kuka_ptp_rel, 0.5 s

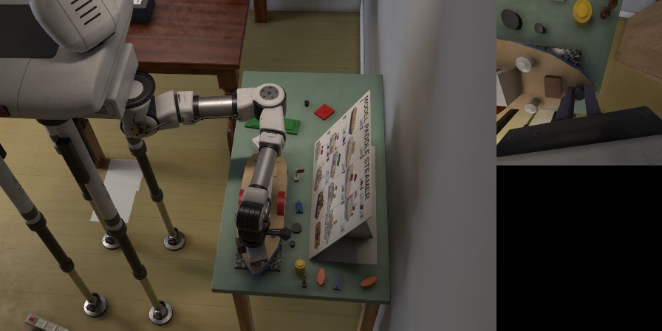R joints -15 89 91 113 91 90 62, 579 -300 81, 0 0 -100, 34 -94 0, 19. Torso joints 593. Base. Camera 736 -1012 1528, -12 57 -81, 99 10 -7

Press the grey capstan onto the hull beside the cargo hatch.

PTP_REL {A1 -0.16, A2 0.26, A3 -0.33, A4 0.13, A5 -0.27, A6 0.17, A7 0.03}
GRIP(34.0)
